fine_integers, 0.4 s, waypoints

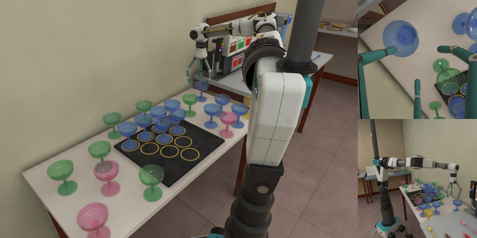R 313 -781 159, 0 1 -100, 0 100 1, 99, tips 0 -56 199, 49 28 199, -48 28 199. Base. Camera 137 582 771, 18 -82 -55, -98 -22 0
31276,-78127,15931,-59,31386,173,9878,0,-5584,19915,4875,2760,19941,-4796,2793,19934,0,0,0

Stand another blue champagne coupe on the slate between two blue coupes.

29844,-83771,15115,-54,31397,26,9942,0,-5606,19915,4902,2786,19941,-4872,2863,19933,-7,3,-1
